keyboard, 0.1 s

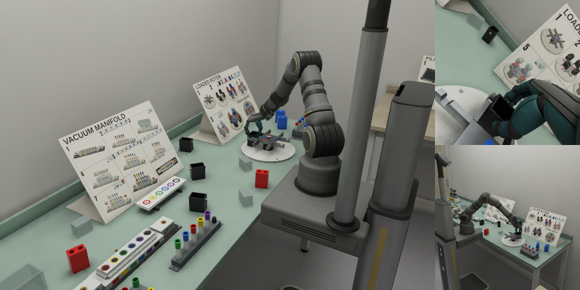R 151 664 1482, 0 100 1, -85 0 53, 30, tips 13 17 104, 20 59 105, 6 60 105. Base. Camera 1523, -1 43 90, 100 1 0

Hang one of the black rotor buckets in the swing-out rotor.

> index 0 2 0 middle 0 2 0
